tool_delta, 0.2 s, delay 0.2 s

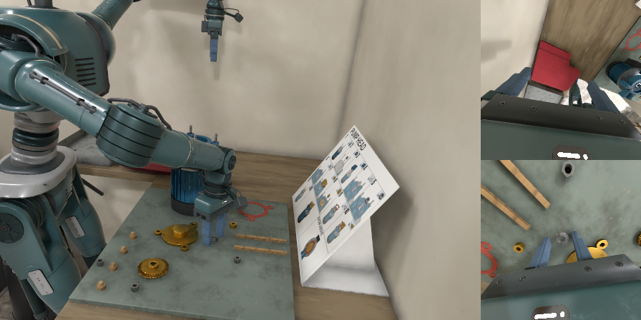R -24 528 782, -1 100 0, -57 -1 -82, 41. L -84 156 1340, 0 100 0, 10 0 -100, 110. Base. Camera 553, 3 38 93, 100 -8 0

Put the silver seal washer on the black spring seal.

R501500501500500500481 L500500500 B500500500
